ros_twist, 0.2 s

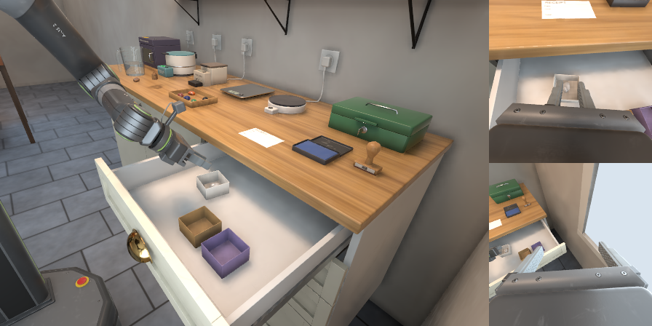R 620 127 448, 43 69 -58, 86 -50 5, 110. L 299 552 110, 16 74 -66, 98 -20 0, 28. Camera 825 226 465, -64 58 -50, 65 75 4

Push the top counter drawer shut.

right_twist: {linear: {x: 0.000, y: 0.000, z: 0.000}, angular: {x: 0.00, y: 0.00, z: 0.00}}
right_gripper: {position: 0.110}
left_twist: {linear: {x: 0.096, y: -0.142, z: 0.074}, angular: {x: -0.10, y: 0.06, z: -0.17}}
left_gripper: {position: 0.028}
